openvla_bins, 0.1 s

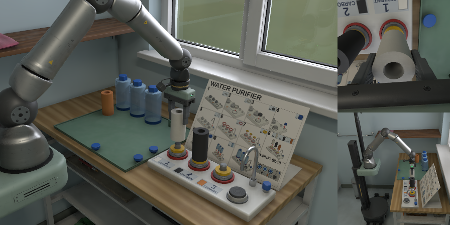R 36 22 1340, -2 91 42, -73 -30 61, 55. Base. Camera 765, 2 -91 -42

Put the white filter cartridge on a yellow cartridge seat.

128 133 130 128 128 128 117 128 128 128
